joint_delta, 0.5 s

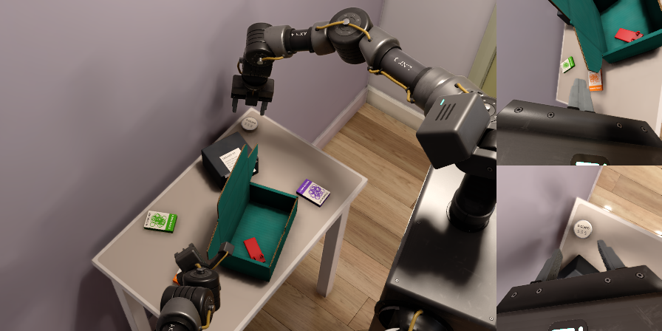R joints 83 34 -111 52 -60 6 0, 655 -429 103, 14 -3 -99, -92 -38 -12, 67. L joints 90 34 -123 113 -11 -25 -150, 549 80 185, 44 -58 -69, -70 26 -67, 0. Torso joints 775. Base. Camera 125 661 1558, 25 -51 -82, -90 -43 -1

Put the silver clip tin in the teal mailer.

R448417420377540496386500 B500500500
